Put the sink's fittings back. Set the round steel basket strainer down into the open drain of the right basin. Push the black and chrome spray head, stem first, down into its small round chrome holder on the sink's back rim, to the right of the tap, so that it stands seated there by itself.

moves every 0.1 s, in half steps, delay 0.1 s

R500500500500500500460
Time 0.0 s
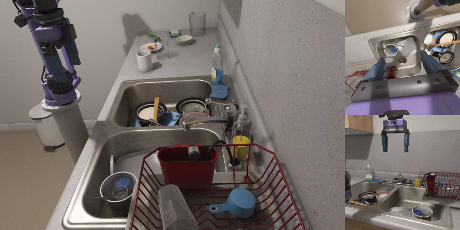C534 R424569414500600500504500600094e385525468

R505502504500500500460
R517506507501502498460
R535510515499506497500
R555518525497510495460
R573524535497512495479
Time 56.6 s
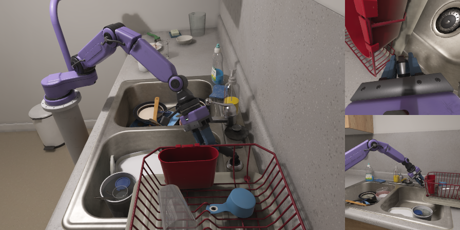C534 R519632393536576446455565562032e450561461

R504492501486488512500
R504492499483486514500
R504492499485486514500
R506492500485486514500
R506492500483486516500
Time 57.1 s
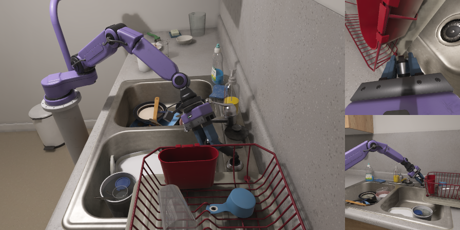C534 R520630392535572440442567547032e451562463

R506492500483486516500
R504492499483484516500
R506494502486482512500
R506496502489480509500
R504498501491476508500
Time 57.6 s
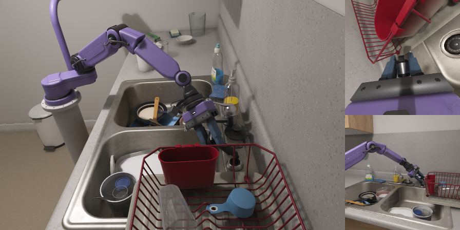C534 R522628392537566435430566527032e451563466

R503500503494476506500
R503500503496476505500
R503500503496476505500
R504500501497478503500
R503500503497484503500
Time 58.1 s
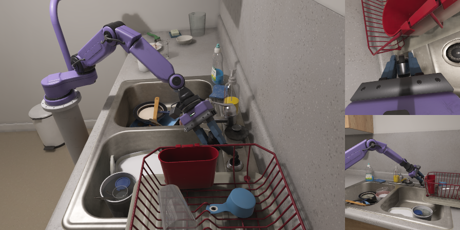C534 R524627393548564440423564507032e449560464

R501500503499492504500
R501500503499496502500
hold
hold
R500502500499496502500
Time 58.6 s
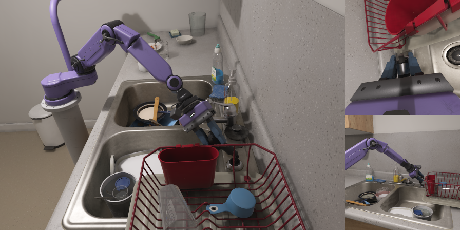C534 R524627393551564443423563501032e448559462

R499502502499492502500
R499502502499490502500
R499502502499490502500
R499502502501488503500
R499502502501488503500
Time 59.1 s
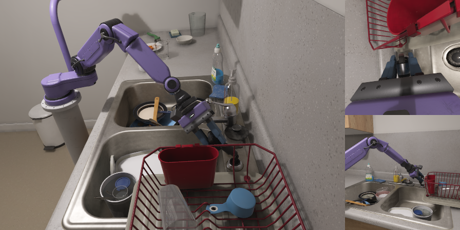C534 R525628393555564446422563495032e448557461

R499502502499488502500
R499502502499488502500
R499502502499488502500
R499502502499488502500
R497504501501490503500
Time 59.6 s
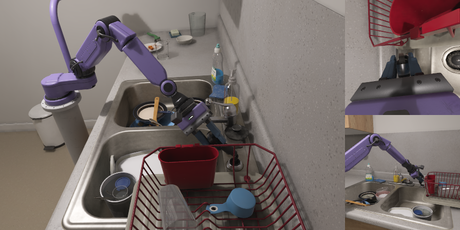C534 R525628393561564452423563486032e447554456

R496506501
R494506500504502501500
R492508500504508501500
R490508499503512503500
R489508496503512505500
